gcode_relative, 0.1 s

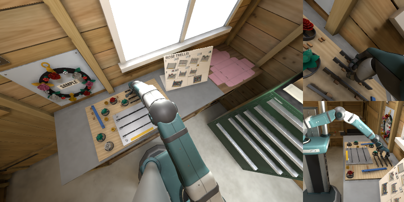R 45 723 839, 1 0 -100, -2 100 0, 16, tips 15 31 124, 24 62 125, 7 62 125. Base. Head 63 63. Camera -31 230 1585, 21 41 -89, 89 -45 0

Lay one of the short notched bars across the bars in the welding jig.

G91 G1 X-0.3 Y-0.1 Z-0.7 A0.0 B0.0 C0.0 S16.2
